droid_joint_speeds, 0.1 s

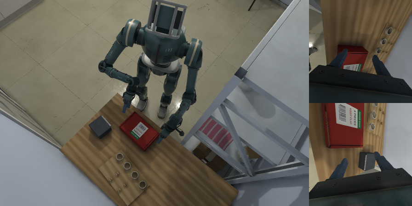R joints 38 26 -54 122 11 -100 -27, 475 -97 187, 67 -2 -75, 74 -6 67, 80. L joints 40 12 -12 90 25 -101 84, 589 201 192, 40 -17 -90, 84 -34 43, 75. Torso joints 503. Base. Camera 984 169 1671, -38 -6 -92, -32 95 7

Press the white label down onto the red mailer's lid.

done
